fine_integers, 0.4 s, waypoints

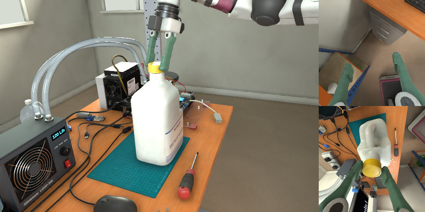R 423 -638 294, 30 10 -95, -31 95 0, 46. L 581 210 239, 44 0 -90, 10 -99 5, 100. Camera 652 -16 470, -31 -85 -42, -93 37 -5
42255,-63751,29395,-4496,27902,710,4629,58087,20984,23876,30351,1646,6951,10000

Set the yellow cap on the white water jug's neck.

42259,-63698,28868,-4492,27900,712,3400,58079,20982,23868,30348,1645,6950,10000
